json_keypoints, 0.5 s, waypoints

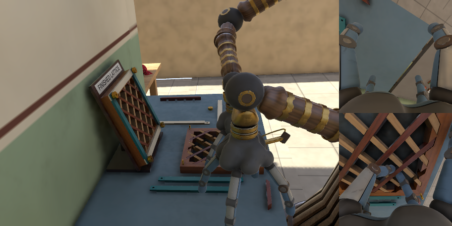R 482 135 32, -1 -1 -100, -70 71 0, 8, tips 0 -14 179, 143 0 160, 0 14 179, -140 0 161. L 479 562 169, 0 0 -100, -94 34 0, 195, tips 0 110 179, 110 0 179, 0 -110 179, -110 0 179. Base. Camera 527 1216 713, 16 -89 -42, -99 -14 -9
{"right": {"points": [483.5, 137.0, 152.0, 492.4, 125.3, 32.0, 472.4, 145.6, 32.0], "thumb": [0.0, -14.5, 178.6], "index": [142.8, 0.0, 160.0], "middle": [0.2, 13.6, 178.9], "ring": [-139.8, 0.3, 160.9]}, "left": {"points": [479.3, 562.0, 289.4, 377.8, 598.7, 169.7, 580.4, 525.8, 169.2], "thumb": [0.0, 109.7, 178.8], "index": [109.8, 0.0, 178.8], "middle": [0.0, -109.8, 178.8], "ring": [-109.8, 0.0, 178.8]}, "base": [0.0, 0.0, 0.000]}

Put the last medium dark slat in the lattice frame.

{"right": {"points": [483.5, 136.9, 151.8, 496.8, 120.8, 31.8, 468.0, 150.0, 31.7], "thumb": [0.0, -20.5, 178.7], "index": [144.5, 0.0, 158.1], "middle": [0.2, 20.7, 179.0], "ring": [-144.3, 0.3, 158.5]}, "left": {"points": [479.3, 562.0, 289.4, 377.8, 598.8, 169.6, 580.5, 525.8, 169.1]}}
